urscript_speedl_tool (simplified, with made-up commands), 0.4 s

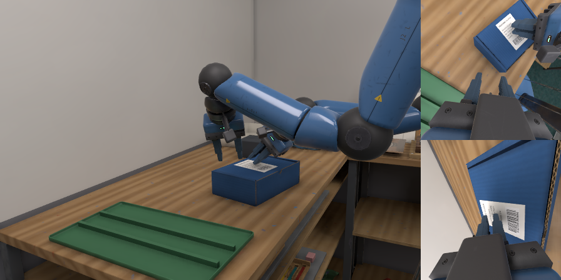R 133 295 1069, -52 71 48, 53 71 -47, 12. L 43 232 890, 15 87 47, 99 -11 -10, 41. Base. Camera 394, -1 21 98, 100 3 0

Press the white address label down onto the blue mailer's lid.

right: speedl(in_tool([-0.001, 0.066, -0.053, 0.00, 0.00, 0.00]), a=5)
right: rq_move(222)
left: speedl(in_tool([0.000, 0.000, 0.000, 0.00, 0.00, 0.00]), a=5)
left: rq_move(145)
set_base([0.000, 0.000, 0.000])
